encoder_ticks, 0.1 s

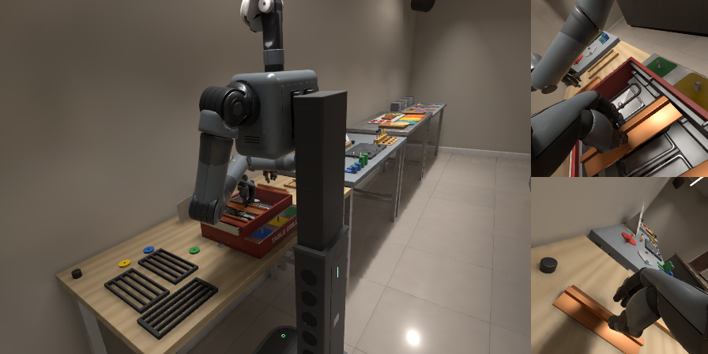R joints -2 13 4 82 -29 -81 92, 435 -500 73, -1 -9 -100, -3 -100 9, 25, tips 17 26 124, 25 68 125, 6 68 124, -13 40 66. L joints 7 17 -64 113 25 -71 -22, 288 -100 114, 0 10 -99, 2 99 10, 7, tips 17 -37 124, 25 -60 125, 6 -61 124, -14 -43 56. Torso joints 875. Base. Camera -480 817 656, 55 -76 -33, -82 -57 -6
2028,2197,2091,2982,1716,1128,3098,25,17,26,124,25,68,125,6,68,124,-13,40,66,2129,2245,1317,3339,2337,1239,1793,7,17,-37,124,25,-60,125,6,-61,124,-14,-43,56,875,0,0,2048

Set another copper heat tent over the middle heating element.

2028,2197,2091,2981,1716,1129,3098,25,17,26,124,26,68,125,6,68,124,-13,40,66,2133,2235,1313,3325,2335,1245,1794,0,19,-58,115,24,-49,120,6,-52,120,-13,-43,56,875,0,0,2048
